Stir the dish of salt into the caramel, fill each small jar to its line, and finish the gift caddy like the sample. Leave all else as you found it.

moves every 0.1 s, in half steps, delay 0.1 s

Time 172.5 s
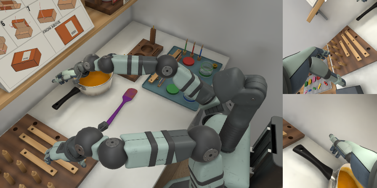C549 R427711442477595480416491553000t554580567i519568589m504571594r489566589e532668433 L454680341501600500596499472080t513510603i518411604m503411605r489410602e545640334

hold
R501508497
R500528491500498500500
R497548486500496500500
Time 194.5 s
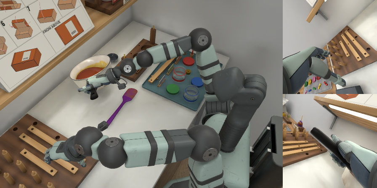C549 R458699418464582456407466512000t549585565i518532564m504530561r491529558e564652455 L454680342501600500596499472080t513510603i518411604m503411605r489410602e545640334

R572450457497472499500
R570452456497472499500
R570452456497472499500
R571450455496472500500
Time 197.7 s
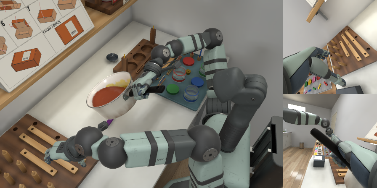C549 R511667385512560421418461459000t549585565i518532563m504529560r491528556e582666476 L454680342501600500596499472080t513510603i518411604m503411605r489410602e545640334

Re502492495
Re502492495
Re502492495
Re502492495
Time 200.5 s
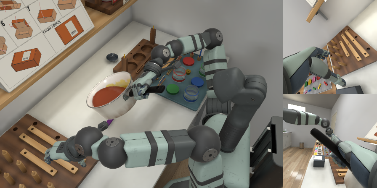C549 R511667385512560420418461459000t549585565i518532563m504529560r491528556e582666476 L454680342501600500596499472080t513510603i518411604m503411605r489410602e545640334

Re502492495
Re502492495
Re500492496
Re500494496
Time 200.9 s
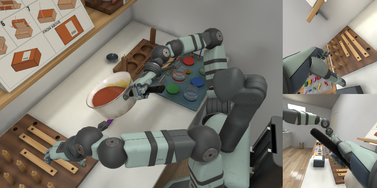C549 R511667385512560421418461459000t549585565i518532563m504529560r491528556e582666475 L454680342501600500596499472080t513510603i518411604m503411605r489410602e545640334

Re502494495
R504494498e502492495
Re502492495
Re502492495
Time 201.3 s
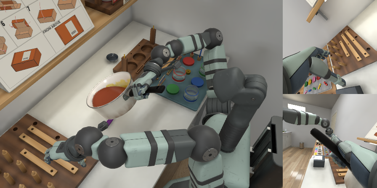C549 R511667385512560421418461459000t549585565i518532563m504529560r491528556e582666476 L454680342501600500596499472080t513510603i518411604m503411605r489410602e545640334

Re502494495
Re502492495
Re502492495
Re502492495
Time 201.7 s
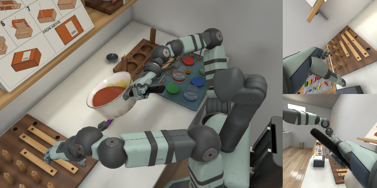C549 R511667385512560420418461459000t549585565i518532563m504529560r491528556e582666476 L454680342501600500596499472080t513510603i518411604m503411605r489410602e545640334

Re502494495
Re502494495
Re502492495
Re502492495
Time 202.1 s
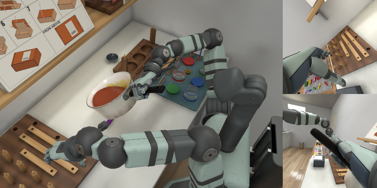C549 R511667385512560420418461459000t549585565i518532563m504529560r491528556e582666476 L454680342501600500596499472080t513510603i518411604m503411605r489410602e545640334

Re502492495
Re502492495
Re502492495
Re502494495
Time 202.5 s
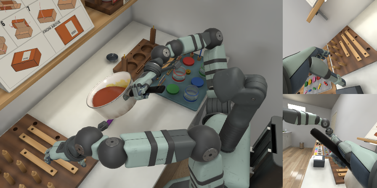C549 R511667385512560420418461459000t549585565i518532563m504529560r491528556e582666476 L454680342501600500596499472080t513510603i518411604m503411605r489410602e545640334

Re502494495
Re502492495
Re502492495
Re502492495
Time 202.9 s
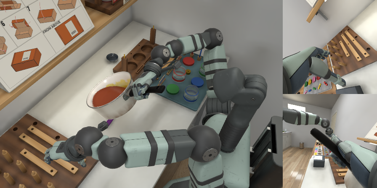C549 R511667385512560420418461459000t549585565i518532563m504529560r491528556e582666476 L454680342501600500596499472080t513510603i518411604m503411605r489410602e545640334

Re502492495
Re502492495
Re500494496 B500500499
Re500494496 B499500492
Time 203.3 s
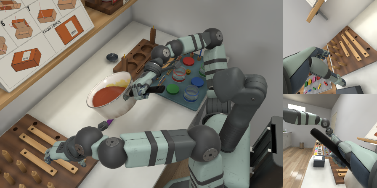C549 R511667385512560421418461459000t549585565i518532563m504529560r491528556e582666476 L454680342501600500596499472080t513510603i518411604m503411605r489410602e545640334

Re502492495 B497500481
Re502492495 B496500469
Re502492495 B494500458
R504494500e502494495 B493500448
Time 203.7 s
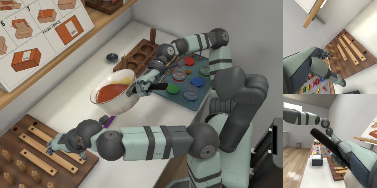C549 R513667388508560420416461463000t549585565i518532563m504529560r491528557e589666476 L454680348501600500594499467080t513510603i518411604m503411605r489410602e545640336

Re502494495 B492500440
R504494498507500510500e502492495 B491500433
B490500427
B490500424
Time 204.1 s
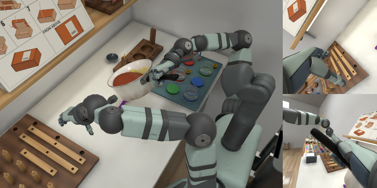C549 R524667403491560420410460480000t549585565i518532563m504529560r491528556e612666473 L458680375501600500586499449080t513510603i518411604m503411605r489410602e545640343

B490500420
B490500421
B490500424
B490500427
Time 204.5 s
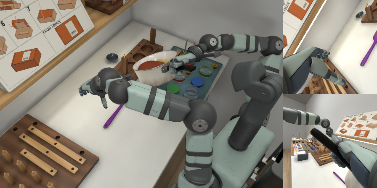C549 R540667416473560424408460502000t549585565i518532563m504529559r491528556e642666464 L469680405501600499572499430080t513510603i518411604m503411605r489410602e546640354

R502494495509500504500 B491500433
R500494496 B492500439
B493499447
B494499457
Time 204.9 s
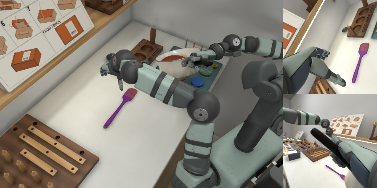C549 R556667424458559431410460520000t549585565i518532563m504529559r491528556e666666451 L484680427501600499557499418080t513510603i518411604m503411605r489410602e549640362

B496500469
Rr500503493 B497500481
B499500492
Ri500502492
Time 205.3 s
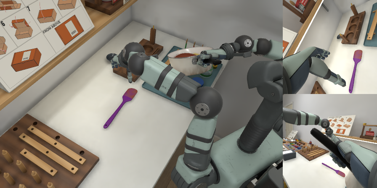C549 R563667427452559435413460528000t549585565i518532563m504529559r491528556e677666443 L492680435501600499550499413080t513510603i518411604m503411605r489410602e552640366

hold
R501494497
hold
hold
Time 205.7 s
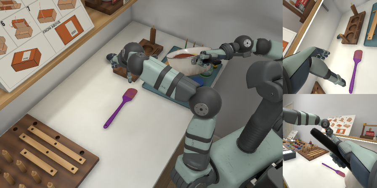C549 R562667427453559434413460527000t549585565i518532563m504529559r491528556e677666443 L491680435501600499550499413080t513510603i518411604m503411605r489410602e552640366

hold
hold
hold
hold
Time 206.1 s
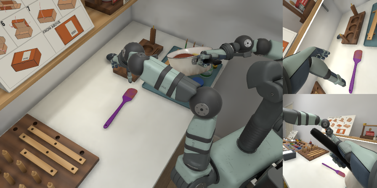C549 R563667426453559434413460527000t549585565i518532563m504529559r491528556e677666443 L491680435501600499550499413080t513510603i518411604m503411605r489410602e552640366

R501496497
R508496498510498502500 L504502500503502501500
R525498505507490501500 L514510513509508500500
R546502510505482502500 L527518529513516500500
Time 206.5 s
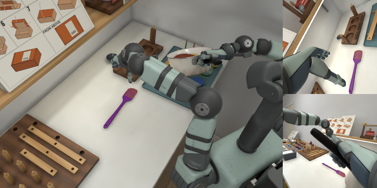C549 R563667427453558434413460527000t549585565i518532563m504529559r491528556e677667443 L492680435501600500549500413080t513510603i518411604m503411605r489410602e552640366

R562506515502476504500 L538526541519524501500
R567512515502476504500 L543532547523526501500
R556524511504480503500 L544534549525528500500
R537532505505484502500 L541534548525528500500
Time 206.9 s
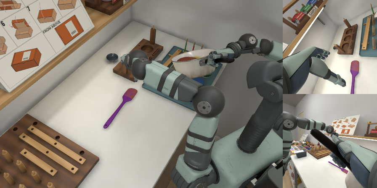C549 R577670430464553424410459515000t549585565i518532563m504529559r491528556e683676445 L500687446502599515533514407080t513510603i518411604m503411605r489410602e554641367

R516532501m501504492 L541536548525528500500
R503524496r500503493 L540536549525528500500
L541534548525528500500
R498498496 L541534548525526500500e462508518
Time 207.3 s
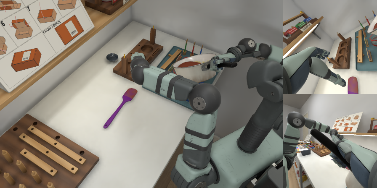C549 R580677431468552421409460511000t549585565i518532563m504529559r491528555e686681446 L508693456505595530515529405080t513510603i518411604m503411605r489410602e552642371

L542534550525526500500
L541534551525528500500
R501494497511500503500m500504492 L541534551525528500500
L541536551525528500500
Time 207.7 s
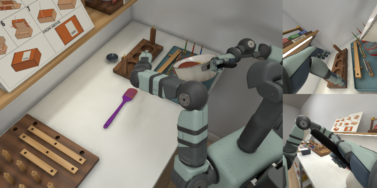C549 R580677431468552421409460510000t549584565i518532563m504529559r491527555e686681446 L519702470514588546494547412080t513510603i518411604m503410605r489410602e545645376

L542536550525528500500
Ri501502492 L542536550525528500500
L542534550523528501500
L539534547523526501500
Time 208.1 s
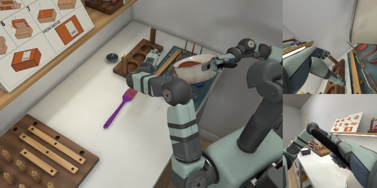C549 R580677431468552421409459510000t549584565i518531563m504529559r491527555e686681446 L528709482525578557477562425080t513510603i518411604m503410605r489410602e535653386

L531528538521520500500
R500494496509500504500 L522520525513516500500
L510506511
hold
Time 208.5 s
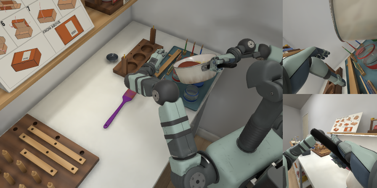C549 R580677431467551421410459511000t549584565i518531563m504529559r491527555e686681446 L534715490533571562467570437080t513510603i518411604m503411605r489410602e528664395

L502496495502500499500
hold
hold
hold
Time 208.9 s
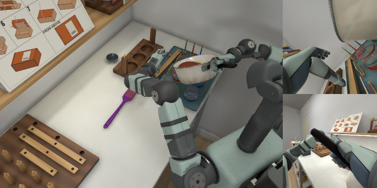C549 R580677431467551420410459511000t549584565i518531563m504529559r491527555e686681446 L535715490533571563467571438080t513510603i518411604m503411605r489410602e527665396

hold
R498494496 L499496494
R497494495
hold
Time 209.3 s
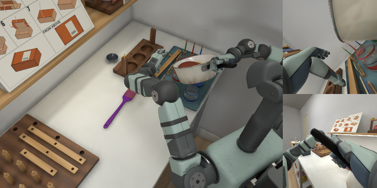C549 R580677431467551420410459511000t549584565i518531563m504529559r491527555e686681446 L535714490533571563467571438080t513510603i518411604m503411605r489410602e527665396

hold
L500498496
hold
hold
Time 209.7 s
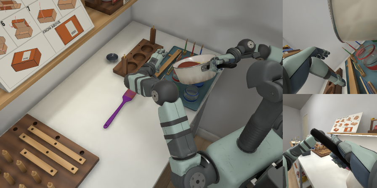C549 R580677431467551420410459511000t549584565i518531563m504529559r491527555e686681446 L535714490533571563467571438080t513510603i518411604m503411605r489410602e527665396

hold
hold
hold
hold
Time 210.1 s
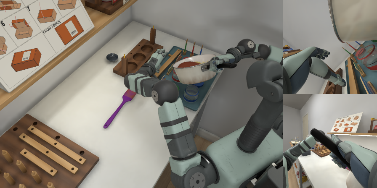C549 R580677431467551420410459511000t549584565i518531563m504529559r491527555e686681446 L535714490533571563467571438080t513510603i518411604m503411605r489410602e527665396

hold
hold
hold
hold
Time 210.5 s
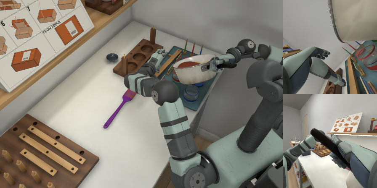C549 R580677431467551420410459511000t549584565i518531563m504529559r491527555e686681446 L535714490533571563467571438080t513510603i518411604m503411605r489410602e527665396

hold
hold
hold
hold
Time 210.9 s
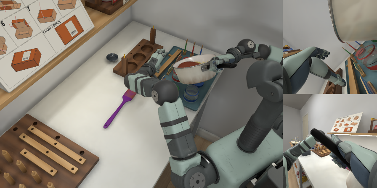C549 R580677431467551420410459511000t549585565i518531563m504529559r491527555e686681446 L535714490533571563467571438080t513510603i518411604m503410605r489410602e527665396

hold
hold
hold
hold
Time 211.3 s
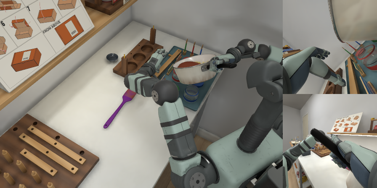C549 R580677431467551420410459511000t549585565i518531563m504529559r491527555e686681446 L535714490533571563467571438080t513510603i518411604m503411605r489410602e527665396

hold
hold
hold
hold
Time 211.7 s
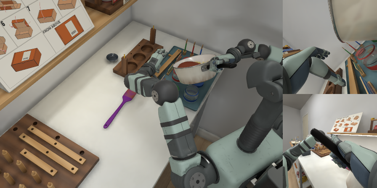C549 R580677431467551420410459511000t549585565i518531563m504529559r491527555e686681446 L535714490533571563467571438080t513510603i518411604m503411605r489410602e527665396

hold
hold
hold
hold
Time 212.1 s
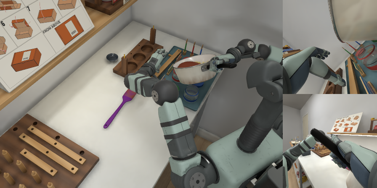C549 R580677431467551420410459511000t549585565i518531563m504529559r491527555e686681446 L535714490533571563467571438080t513510603i518411604m503410605r489410602e527665396

hold
hold
hold
R495490503506500499500
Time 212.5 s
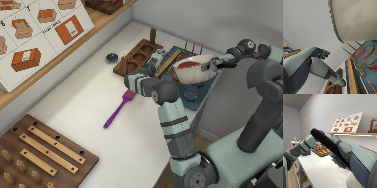C549 R580677431467551420410459511000t549585565i518531563m504529559r491527555e686681446 L535714490533571563467571438080t513510603i518411604m503410605r489410602e527665396

R490484507503500496500
R489480508501500497500
R489480508499500498500
R489482506501500497500
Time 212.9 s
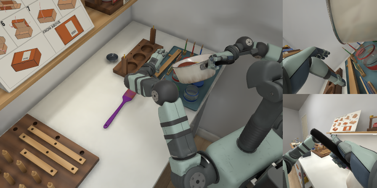C549 R578675433469547418408462513000t549584565i518531563m504529559r491527555e683680447 L534714490533571563467571438080t513510603i518411604m503410605r489410602e527665396

R491484505502500499500
R491486505503500501500
R493488504504500500500
R494490501506500499500
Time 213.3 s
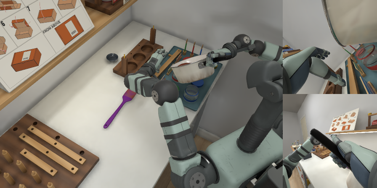C549 R576673434470543415407465515000t550584565i518531563m504529558r491527554e681679449 L535714490533571563467571438080t513510603i518411604m503410605r489410602e527665396

R497492499507500501500
hold
hold
hold
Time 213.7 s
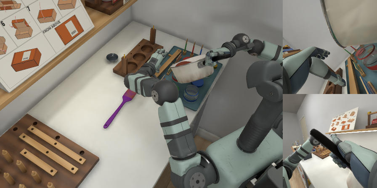C549 R575672435471542414407467515000t550584565i518531562m504529558r491527554e680679450 L535714490533571563467571438080t513510603i518411604m503411605r489410602e528665396

hold
hold
hold
hold
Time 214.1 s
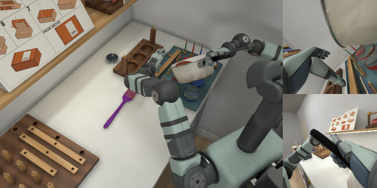C549 R575672435471542414407467515000t550584565i518531562m504529558r491527554e680679450 L535714490533571563467571438080t513510603i518411604m503410605r489410602e528665396

hold
hold
hold
R501492497
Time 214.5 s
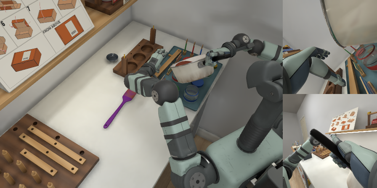C549 R575672435471542414407466515000t550584565i518531562m504529558r491527554e680679450 L535714490533571563467571438080t513510603i518411604m503410605r489410602e528665396

R501492497507500501500
hold
Rm501504492
R503494496r500503494
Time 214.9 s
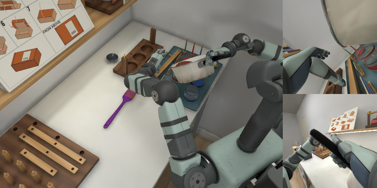C549 R576672435471541414407467516000t550584565i518531562m504529558r491527554e680679450 L535714490533571563467571438080t513510603i518411604m503410605r489410602e527665396

hold
hold
R500492496509500500500
R499492498
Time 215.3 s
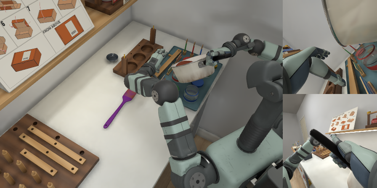C549 R576672435471541414407467516000t550584565i518531562m504529558r491527554e680679450 L535714490533571563467571438080t513510603i518411604m503411605r489410602e527665396

R499492498508500502500r500503494
R499494498508500502500
hold
hold
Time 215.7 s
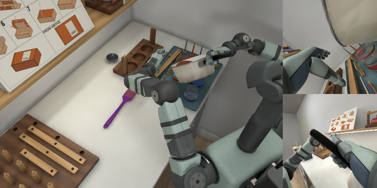C549 R576672435471540413407468516000t550584565i518531562m504529558r491527554e680679450 L535714490533571563467571438080t513510603i518411604m503410605r489410602e527665396

hold
hold
hold
hold
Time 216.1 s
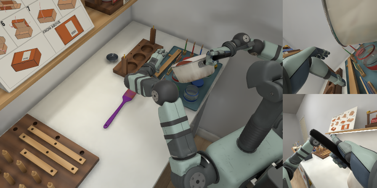C549 R576672435471540413407468516000t550584565i518531562m504529558r491527554e680679450 L535714490533571563467571438080t513510603i518411604m503410605r489410602e527665396

R498494496
hold
R498494496507500501500
hold
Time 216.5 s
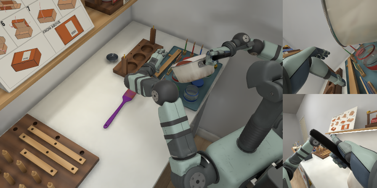C549 R576672435471540413407468516000t550584565i518531562m504529558r491527554e680679450 L535714490533571563467571438080t513510603i518411604m503410605r489410602e528665396

hold
hold
R498492496
R498492496509500500500
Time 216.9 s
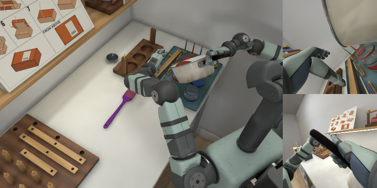C549 R575671435471540413407469517000t550584565i518531562m504529558r491527554e679679450 L535714490533571563467571438080t513510603i518411604m503410605r489410602e528665396

hold
R499494498
R499494498508500502500i500502492
R499492498
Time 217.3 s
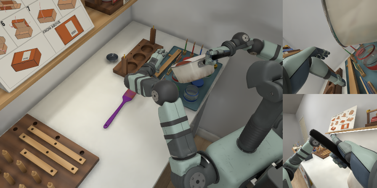C549 R575671435472539413406469517000t550584565i518531562m504529558r491527553e679679450 L535714490533571563467571438080t513510603i518411604m503411605r489410602e528665396

Rr500503494
hold
hold
hold
